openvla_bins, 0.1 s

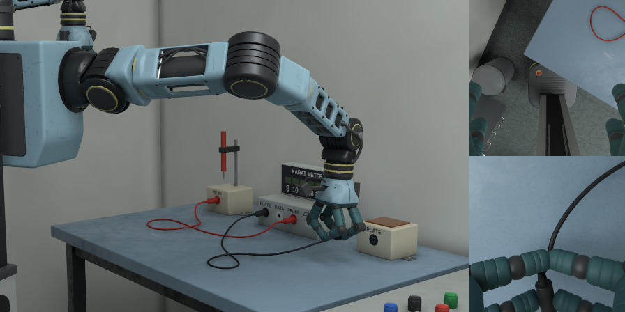R 197 175 1543, -6 99 10, -50 -12 86, 0, tips 19 -3 110, 19 7 110, -19 12 108, -19 -13 108. L -375 -172 1828, 0 99 14, 93 5 -36, 112, tips 19 66 131, 19 -66 131, -19 -66 131, -19 66 131. Base. Camera 435, 0 -99 -14

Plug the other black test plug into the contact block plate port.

132 129 131 128 128 128 0 128 128 128 128 128 128 128 128 128 128 128 128 128 128 128 128 128 128 255 128 128 128 128 128 128 128 128 128 128 128 128 128 128 128
